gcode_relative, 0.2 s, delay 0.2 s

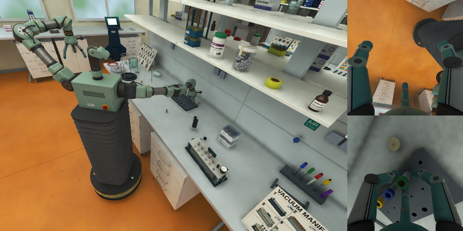R 517 -734 960, 22 -25 -94, -75 57 -33, 28, tips 0 -23 146, 19 11 146, -19 11 146. L 320 319 1366, 0 0 -100, 0 -100 0, 142, tips 0 82 147, 71 -41 147, -71 -41 147. Base. Camera -915 -541 1903, 77 -1 -64, 8 -99 11

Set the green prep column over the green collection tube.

T1 G91 G1 X-0.2 Y0.0 Z-1.9 A0.0 B0.0 C0.0 S23.4
T1 M100 (thumb) 0.0 -2.4 0.8
T1 M100 (index) 3.3 1.7 1.5
T1 M100 (middle) -4.4 2.9 1.5
